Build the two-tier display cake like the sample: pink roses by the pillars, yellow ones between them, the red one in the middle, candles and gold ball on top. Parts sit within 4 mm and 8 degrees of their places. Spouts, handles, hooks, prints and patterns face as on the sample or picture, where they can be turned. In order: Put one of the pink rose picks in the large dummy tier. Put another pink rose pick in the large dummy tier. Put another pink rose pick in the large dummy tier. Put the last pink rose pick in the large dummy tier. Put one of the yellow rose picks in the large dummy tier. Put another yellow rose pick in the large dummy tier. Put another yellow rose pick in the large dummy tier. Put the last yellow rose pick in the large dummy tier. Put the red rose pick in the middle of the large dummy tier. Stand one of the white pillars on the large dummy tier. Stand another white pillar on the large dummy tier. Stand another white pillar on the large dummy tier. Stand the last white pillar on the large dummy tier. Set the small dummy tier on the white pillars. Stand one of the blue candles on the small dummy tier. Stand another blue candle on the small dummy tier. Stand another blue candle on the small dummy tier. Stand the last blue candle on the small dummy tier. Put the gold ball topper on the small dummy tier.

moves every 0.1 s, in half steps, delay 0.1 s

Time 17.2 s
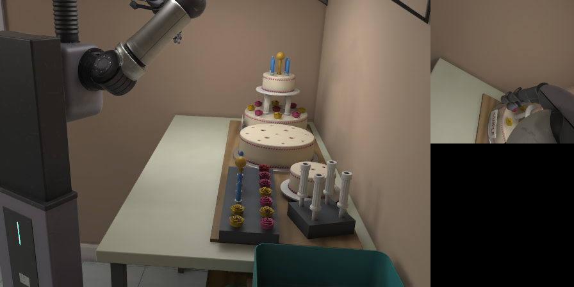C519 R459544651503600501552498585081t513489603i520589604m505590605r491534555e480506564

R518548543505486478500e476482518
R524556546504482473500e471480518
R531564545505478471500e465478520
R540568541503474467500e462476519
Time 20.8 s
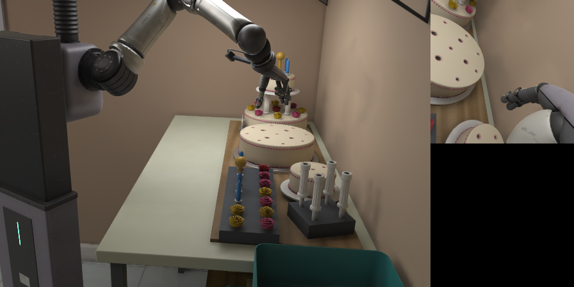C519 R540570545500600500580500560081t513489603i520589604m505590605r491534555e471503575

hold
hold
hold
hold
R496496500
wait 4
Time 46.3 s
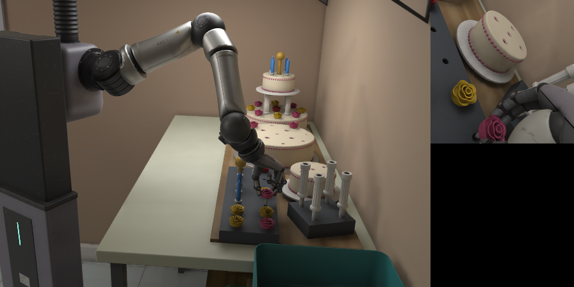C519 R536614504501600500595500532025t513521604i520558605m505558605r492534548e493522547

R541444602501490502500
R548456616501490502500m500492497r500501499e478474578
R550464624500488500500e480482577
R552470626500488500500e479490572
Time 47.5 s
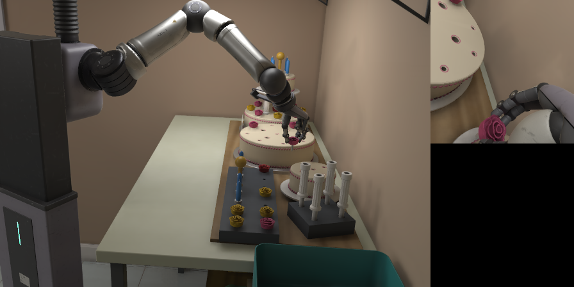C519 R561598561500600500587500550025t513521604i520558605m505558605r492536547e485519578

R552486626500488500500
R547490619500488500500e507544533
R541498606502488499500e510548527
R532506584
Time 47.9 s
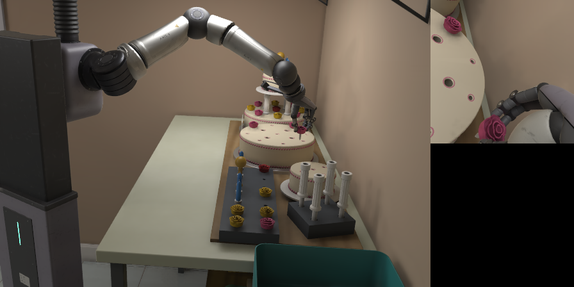C519 R570597581499600500583501555025t513521604i520558605m505558605r492536547e486525584

R520516558502494499500
R511516533
R504512514
hold
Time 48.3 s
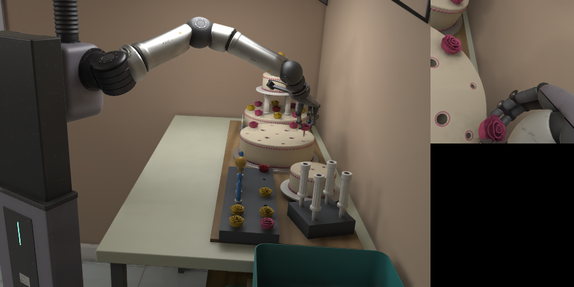C519 R574599590499600500581501558025t513521604i520558605m505558605r492536547e487530585

hold
hold
R497498499499500498500
hold
R497502499
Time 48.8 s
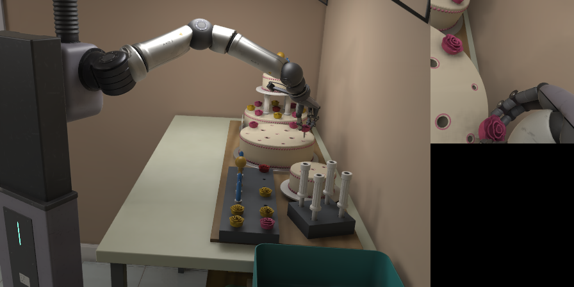C519 R574600591500600500581500558025t513521604i520558605m505558605r492536547e487530585

R496510498
R496518498
R496522498
R497526499
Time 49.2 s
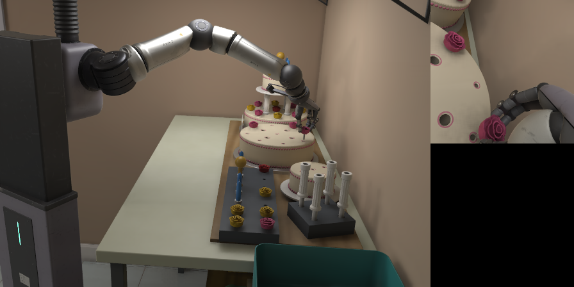C519 R574602590500600500581500558025t513521604i520558605m505558605r492536547e488531585

R497532499
R497532499
R498530501t501517496m500491497
R500524500t501519494i499492498m500490496
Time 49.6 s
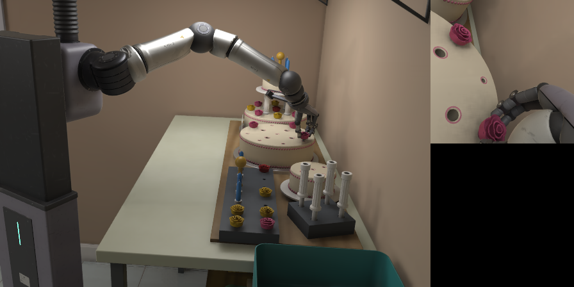C519 R573607590500600500581500558025t513521604i520557605m505558605r492536547e489533585

Rt501521493i498491498m499489496
Rt502522493m499489496
hold
hold
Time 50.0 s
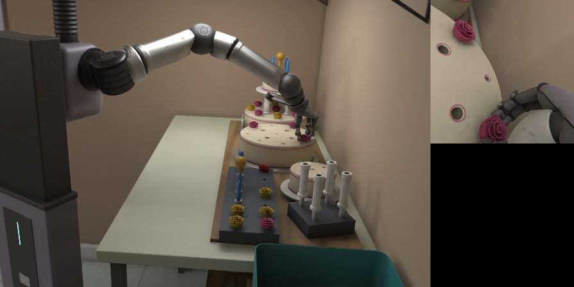C519 R573608590500600500581500558024t513521604i519557605m505558605r492536547e489534585

R499504498t501511497i500495499m500494498
Rt500501500i501500500m500499500
R497502499t500499500i500502500m500502500
R497498499t500498500i500503500m500503500
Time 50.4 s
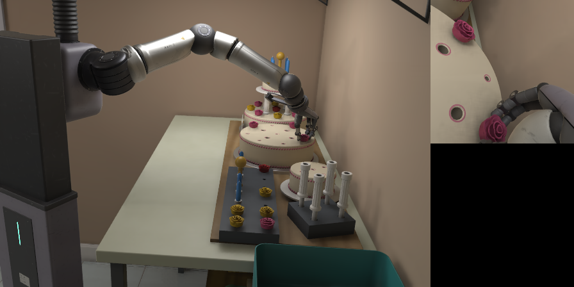C519 R573608590500600500581500558027t513519604i520558605m505559605r492536547e489534584

R497496499t500497500i499504500m500504500
R497490499t500497500
R498476501t500497500m500502500r500500501
R495460496i500501500m500502500r500499504
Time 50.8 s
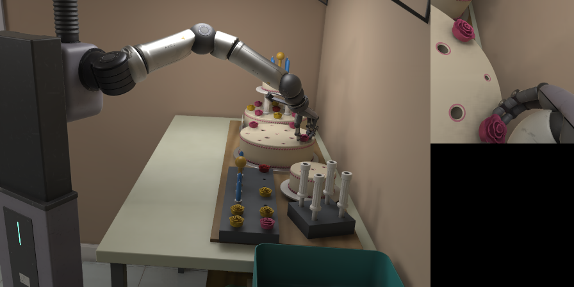C519 R574607590500600500581500558034t513516604i519562605m505562605r492536547e489533585

R488448474500504500500t499498500i501501500e488470500
R478442447500506500500r500499505e484456494
R469450413500510500500i500501500r500499505e483448485
R460462388500512500500e487446473
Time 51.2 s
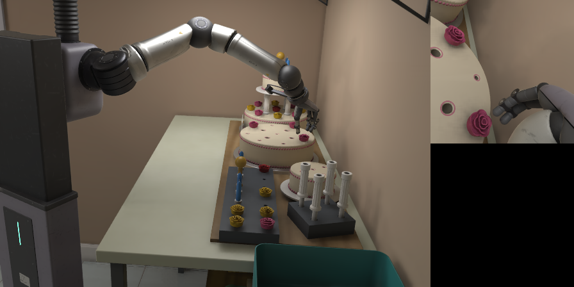C519 R571599584500600500583500556036t513515604i520563605m505564605r492534553e487527584

R455474372500514500500e491448463
R451482367500516500500r500500501e495454458
R451486367500516500500e497460454
R451488367500516500500e501466452
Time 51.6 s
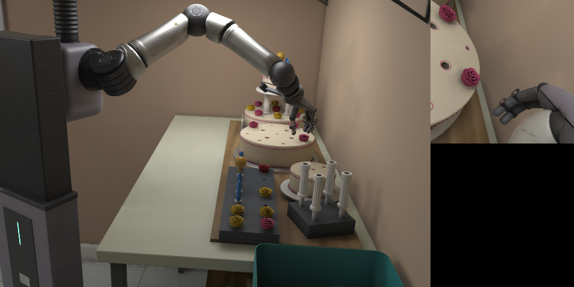C519 R564596563500600500587500549037t512515604i519564605m505564605r492534555e485518578

R451490367500516500500e504472450
R450492366498516501500e506478446
R450492366498516501500e508484445
R451494367498516501500e510488441
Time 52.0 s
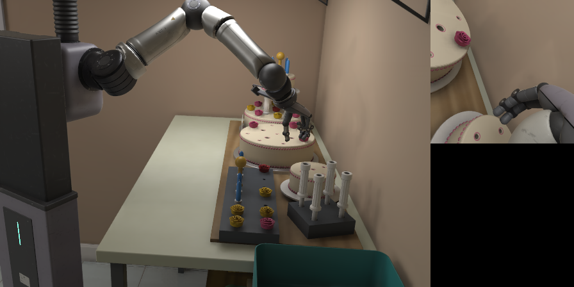C519 R556594541500600500591500541037t512515604i519564605m505564605r492534555e486514569

R451496367500516500500e513494438
R451498367500516500500e513498435
R451498367500516500500e514504432
R451500367500516500500e514508429
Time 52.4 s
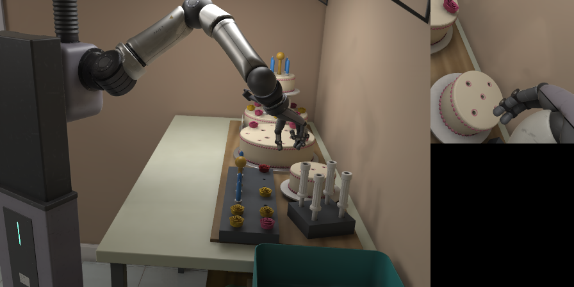C519 R549594519500600500595500532037t512515604i519564605m505564605r492534555e487513559

R451504367498516501500e515514427
R451508367498516501500e517520423
R453514366498516501500e518528420
R452522369500516500500e516536417
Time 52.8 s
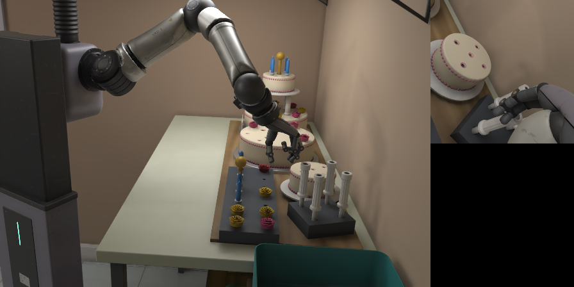C519 R541595497500600500597500524037t512515604i519564605m505564605r492534555e490516547

R455538377500514500500
R460554388500514500500
R470570415
R478578443499508498500
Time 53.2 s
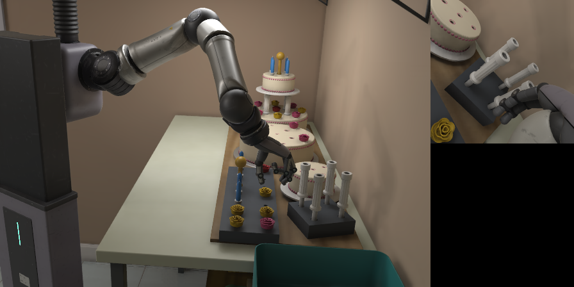C519 R534603478500600501599500516037t512515604i519564605m505564605r492534555e492523533

R486570471
R493554488
R496532498
R498516501498500501500
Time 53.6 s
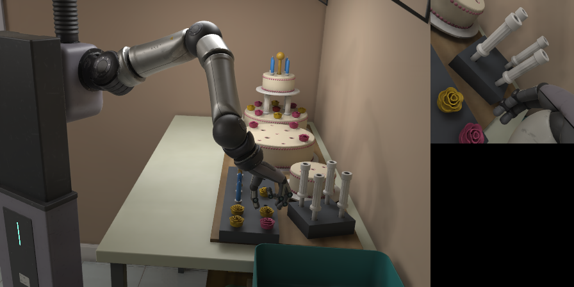C519 R533613474501600500599499514037t512515604i519564605m505564605r492534555e492529527

hold
hold
hold
R499506503
R501518502
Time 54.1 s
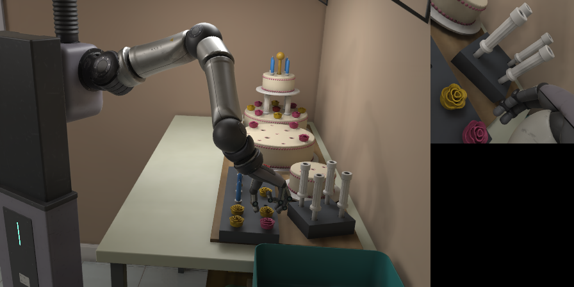C519 R533614474500600500599500514037t512515604i519564605m505564605r492534555e493529527

R501532502
R501542502t500504500i500497500m500496500
R499538503t500505500i500496500
R499532503t500505500m500496500
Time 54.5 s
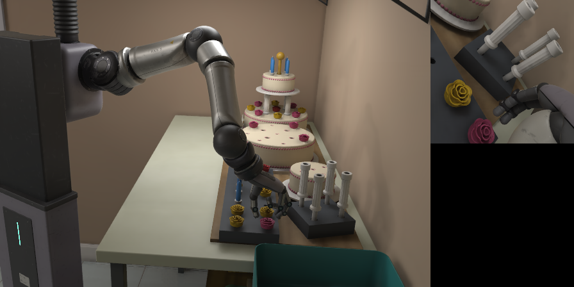C519 R533619474500600500599500514034t513516604i519562605m505562605r492534555e493532525

R499518503t500504500i500496500m500496500
Rt500504500i500501500m500496500
Rt500499500m500496500
Rt501507498i500497499m500498499
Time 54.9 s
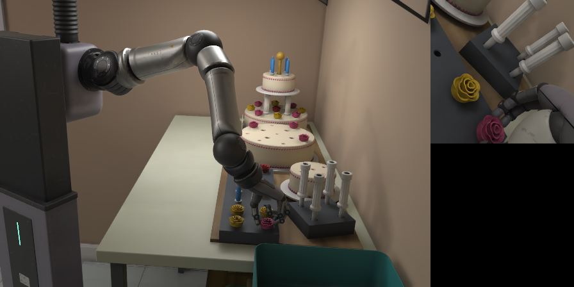C519 R533622474500600500599500514028t512519605i520560605m505558605r492534555e493533524

Rt502516496i500492499m500494498r500500498
Rt502523493i499489498m500491497
Rm500491497r500500497
Ri499489497m500489496
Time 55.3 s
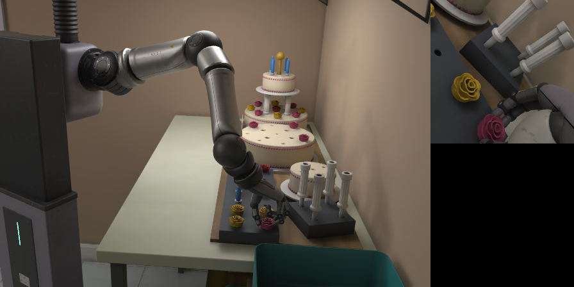C519 R533622474500600500599500514024t513522604i520559605m505558605r492534553e493534524

Rr500500498
Rr500500498
R499494503r500500498
R499480503
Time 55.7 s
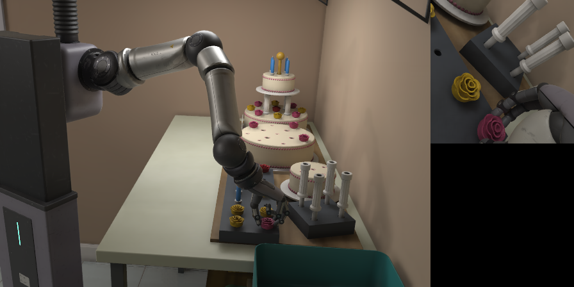C519 R533622474500600500599500514024t513522604i521558605m505557605r492534550e493533524

R498462504r500500498
R497444507
R498436527500496500500
R501432561500488500500r500501499
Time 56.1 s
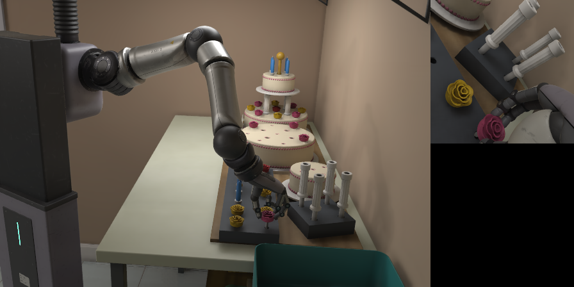C519 R533615475500600500599500515024t513522604i521558605m505557605r492534549e493529527

R502438593500480500500
R503448621500474500500
R503458635500472500500
R503466643500470500500r500501499e481448583
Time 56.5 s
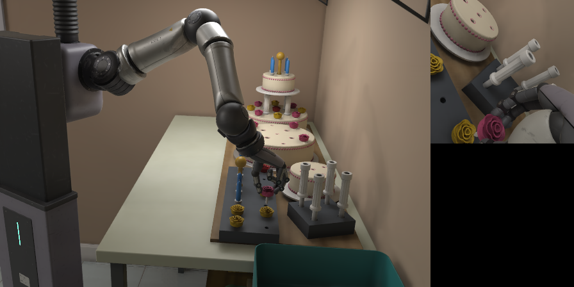C519 R534606492500600499596500527024t513522604i521558605m505557605r492535548e490519538

R504472644501470502500
R502476645501468502500
R503478647501468502500
R502478645500468500500
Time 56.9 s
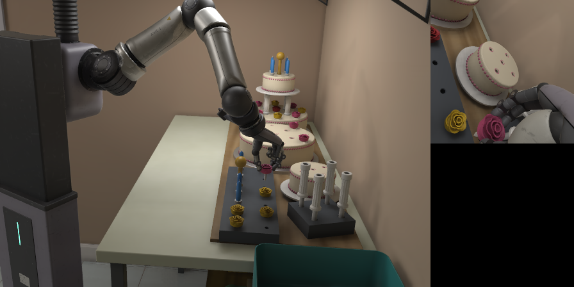C519 R535602515500600499590500543024t513522604i521558605m505557605r492536547e487511552

R504478644502470499500e467472575
R504478644502470499500
R504480644500470500500
R502482645500468500500
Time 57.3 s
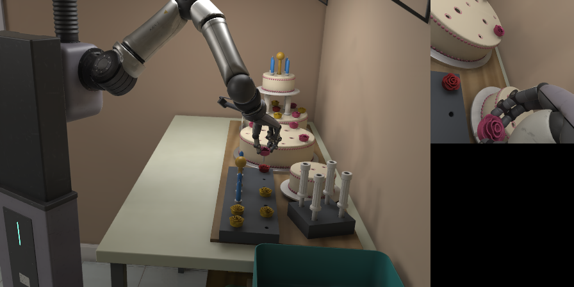C519 R536599539500600499582500558024t513522604i521558605m505557605r492536547e481507564

R502484645501468502500e465492565
R502484645501468502500e467496564
R504486644503470501500e470502561
R504488644502470499500
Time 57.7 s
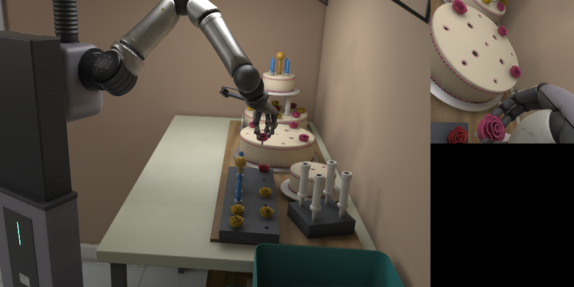C519 R537597562500600499570501571024t513522604i521558605m505557605r492536547e475505575

R503494635502472499500
R502498622500474500500
R500506597500480500500
R501516568500486500500
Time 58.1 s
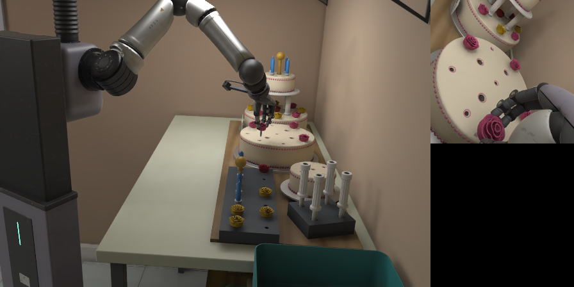C519 R538596583500600499559501581024t513522604i521558605m505557605r492536547e472507582

R500518540502492499500
hold
hold
R497500502
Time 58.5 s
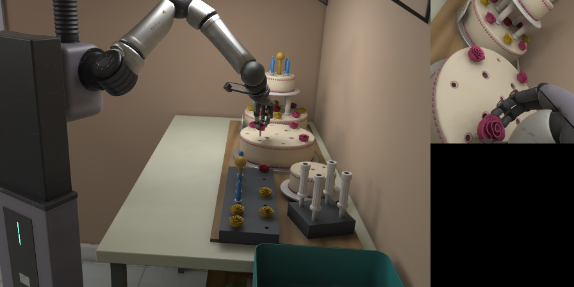C519 R538599588500600500556500583024t513522604i521558605m505557605r492536547e473508583

hold
hold
R499508498e505508504
R498518497t503521494i497489497m500490497
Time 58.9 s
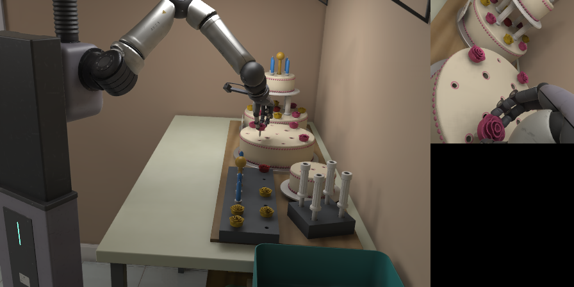C519 R538599588500600500556500583024t513522604i521558605m505557605r492536547e473508583

R498524497
R496526498
R497530499
R497534499
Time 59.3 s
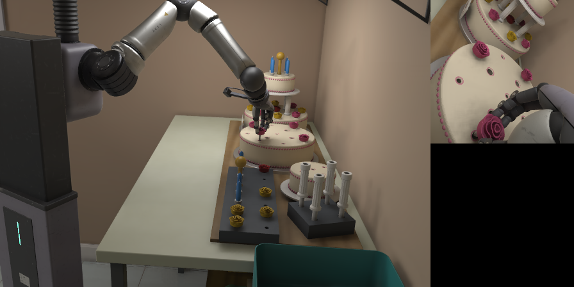C519 R538604588500600500556500583024t514521604i519559605m505557605r492536547e475511583

R497532499
R498528501
R498520501t501521493
hold
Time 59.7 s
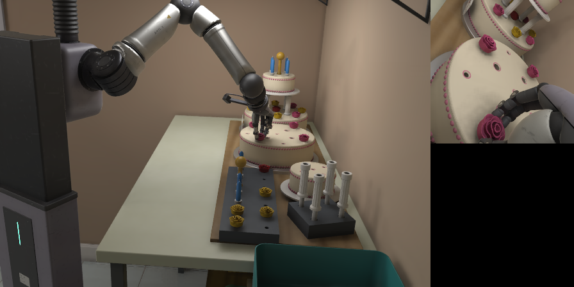C519 R538608588500600500556500583024t514521604i519559605m505557605r492536547e477512583

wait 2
Rt500516495i499491498m500493497
R497504499t500505499i500497500m500498500
R497502499t500499500i500501500m500501500
R497500499t500498500i500502500m500502500
R497496499t500497500i500503500m500503500
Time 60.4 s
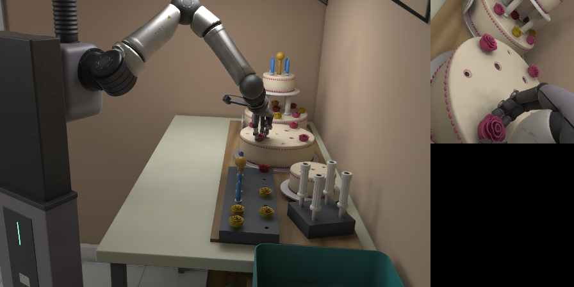C519 R538608588500600500556500583028t514520604i519560605m505558605r492536547e477513583

R497492499t500496500i500504500m500504500
R498478501m500504500
R498464497t500497500i500501500r500499502
R498452475500504500500t499498500r500499504e482478497
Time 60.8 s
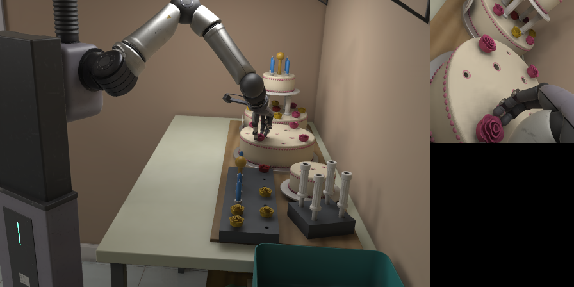C519 R538606588500600500556500583035t514516604i519564605m505563605r492536547e476511583

R496450446500512500500r500499504
R495464411500520500500m500501500r500499505
R495484384500526500500r500499504
R496502367500530500500r500499504e526494451
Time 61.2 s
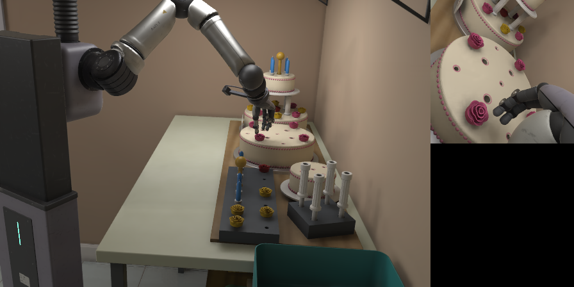C519 R538599576500600500563500578036t513515604i519563605m505564605r492534553e475507579

R495514361500530500500e532502446
R495518361498532501500e536508444
R495520361498532501500e538512440
R495522361498532501500e539518438
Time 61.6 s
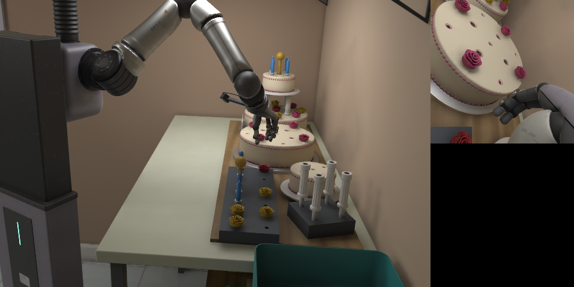C519 R537602553500600500576500565037t513515604i519563605m505564605r492533555e480508570

R495524361500532500500e539522435
R497526365499530498500e540528432
R496528367499530498500
R496532382497526499500
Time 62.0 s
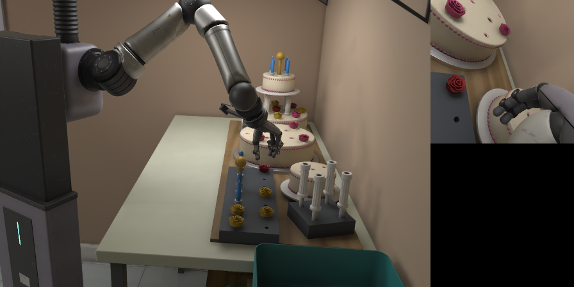C519 R537606531500600500586500551037t513515604i519563605m505564605r492533555e486512559

R494534402500522500500
R497536431500516500500
R498534459
R497524481
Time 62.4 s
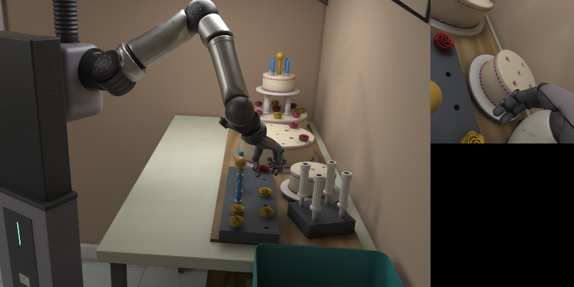C519 R536612517500600501591500542037t513515604i519563605m505564605r492533555e490517550

hold
hold
hold
hold
R499508503
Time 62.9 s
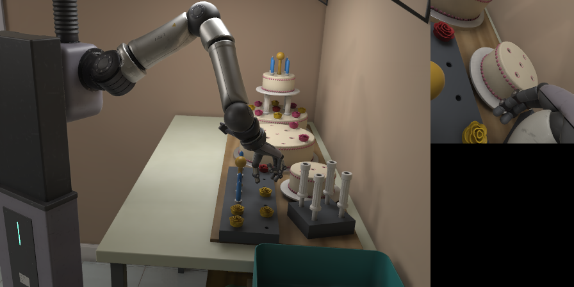C519 R536614516500600500591500542037t513515604i519563605m505564605r492533555e491518549

R499518503
R498532501
R498540501t500504500i500497500m500497500
R498540501t500505500i500496500m500496500
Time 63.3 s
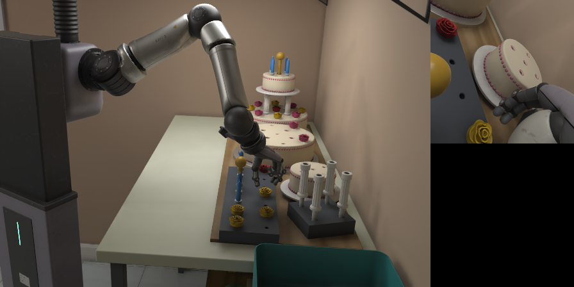C519 R536618516500600500591500541035t513515604i519563605m505563605r492533555e492520547

R498532501i500496500
R498520501t500504500i500496500m500496500
Rt500499500i500501500m500496500
R498504501
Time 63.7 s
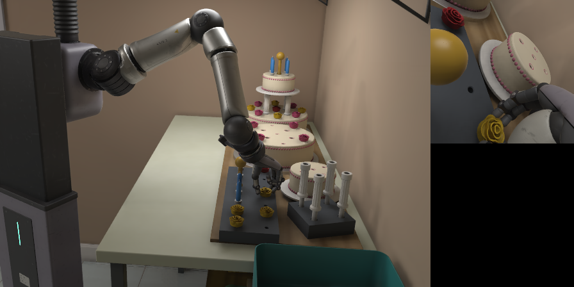C519 R536622516500600500591500542028t513519604i519559605m505559605r492533555e493522545

Rt500505499i500498500m500499500
Rt501515497i500493499m500497499r500500498
Rt502523494i499489498m500493498
Rt501521494m500491497r500500497
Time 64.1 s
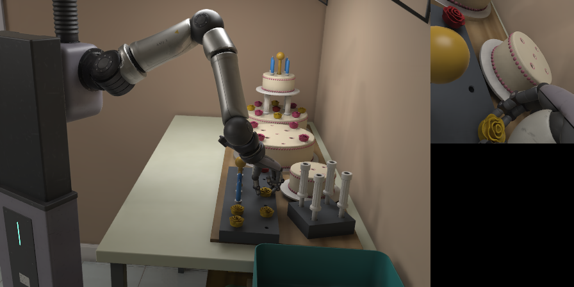C519 R536623516500600500591500542025t513521604i520559605m505558605r492533554e494522545

Rt501514496i499491498m500493498
Rr500500498
Rr500500498
R498492501r500500498
R498478501
R499460503r500500498
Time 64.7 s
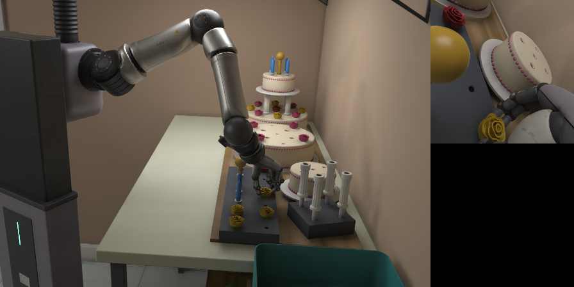C519 R536622516500600500591500542025t513521604i520559605m505558605r492533551e493522545

R499444506
R497432525500496500500
R494428558500488500500r500501499
R491430594500480500500e462452574
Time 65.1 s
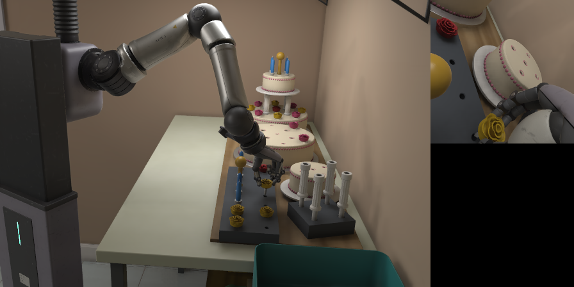C519 R536614518500600500590500543025t513521604i520558605m505558605r492534549e490516551

R489440621500474500500
R486450635498470501500r500501499
R486458642500468500500t501515496m500493498
R485464644500466500500t501518495i499490497m500492497
